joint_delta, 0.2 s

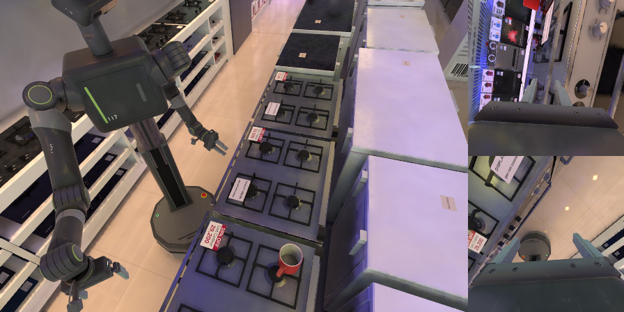R joints 49 11 67 13 -114 8, 641 -235 198, 0 0 -100, 0 -100 0, 110. L joints -56 -2 98 -158 -30 -90, 163 338 23, 86 43 -28, -16 -29 -94, 34. Torso joints 916. Camera 998 91 953, -63 22 -75, 42 90 -8

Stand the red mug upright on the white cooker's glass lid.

R500500499500501500500 L470499605516642535500
